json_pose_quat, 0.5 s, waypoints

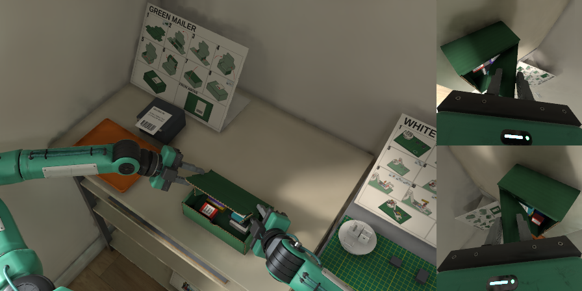R 577 50 920, 54 66 -52, -70 1 -72, 29. L 576 253 922, 55 -64 -54, 70 0 72, 28. Base. Camera 81 -187 1896, 50 37 -78, 59 -81 0
{"right": {"position": [0.577, 0.050, 0.920], "rotation": [0.489, -0.703, 0.515, -0.029], "gripper": 0.029}, "left": {"position": [0.576, 0.253, 0.922], "rotation": [0.480, 0.706, 0.519, 0.039], "gripper": 0.028}, "base": [0.000, 0.000, 0.000]}

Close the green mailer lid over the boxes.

{"right": {"position": [0.578, 0.051, 0.919], "rotation": [0.487, -0.703, 0.517, -0.028], "gripper": 0.028}, "left": {"position": [0.562, 0.244, 0.907], "rotation": [0.480, 0.706, 0.519, 0.037], "gripper": 0.074}, "base": [0.000, 0.000, 0.001]}
